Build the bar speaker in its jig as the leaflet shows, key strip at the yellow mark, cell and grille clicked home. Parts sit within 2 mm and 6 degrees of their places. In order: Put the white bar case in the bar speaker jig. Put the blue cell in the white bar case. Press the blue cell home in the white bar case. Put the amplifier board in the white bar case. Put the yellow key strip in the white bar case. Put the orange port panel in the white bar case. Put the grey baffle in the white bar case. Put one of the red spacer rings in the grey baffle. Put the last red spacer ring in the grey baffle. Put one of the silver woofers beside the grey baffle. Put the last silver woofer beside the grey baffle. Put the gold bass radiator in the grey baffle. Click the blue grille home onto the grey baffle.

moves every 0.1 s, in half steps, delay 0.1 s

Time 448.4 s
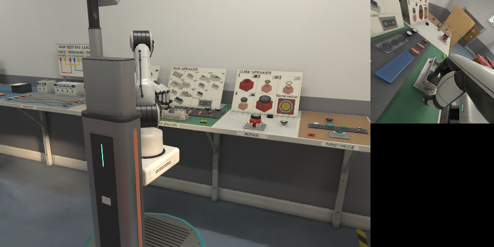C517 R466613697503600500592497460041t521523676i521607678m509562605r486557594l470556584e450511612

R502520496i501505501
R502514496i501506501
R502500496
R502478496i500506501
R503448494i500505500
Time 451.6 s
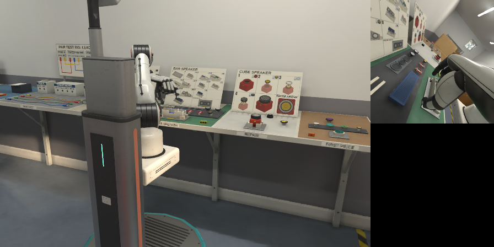C517 R477603717529593476588464469054t521516676i522622678m509562605r486557594l470556584e446530639

R510502518t501509484i500488488
R504500504499498496500i502489480
R501498499t501503491i502490485
Rt501507493i502490492
Rt502512495i501490498
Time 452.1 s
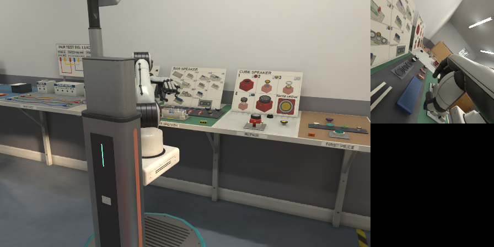C517 R480604722537589472585456472031t523529660i523601658m509562605r486557594l470556584e444537645

Ri500494499
Rt501506499i501494500 B500505500
Rt500503500 B499517500
Rt500501500 B498532500
Rt500502500 B497545500
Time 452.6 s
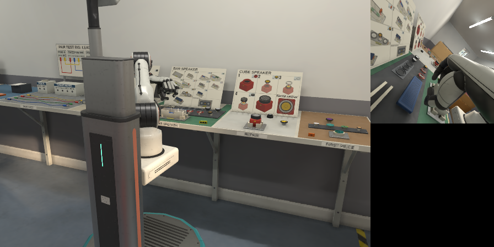C517 R478603723537589472585456472013t524541655i525590657m509562605r486557594l470556584e442537647

Rt500503500 B497553500
Rt500501499i500497499r500500499 B497555500
Rt500502500i500499500r499500500 B497551500
Rr499500500 B498543500
Rt500501500r500500501 B499529500
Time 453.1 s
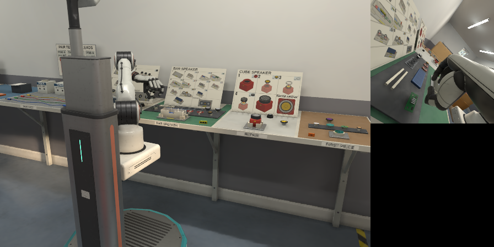C517 R453604735537588472585455472010t524544655i525588656m509562605r486557594l470556584e417537658

Rr501500500 B499513500
hold
hold
hold
hold
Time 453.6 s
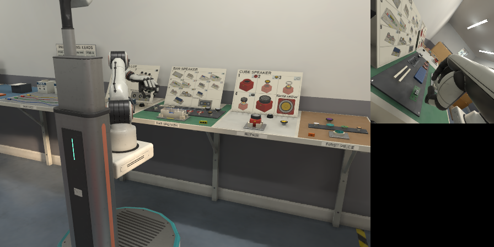C517 R447603738537589472585456472009t524545655i525588657m509562605r486557594l470556584e411537661

hold
hold
R503510497
R506524500503500500500
R510546502
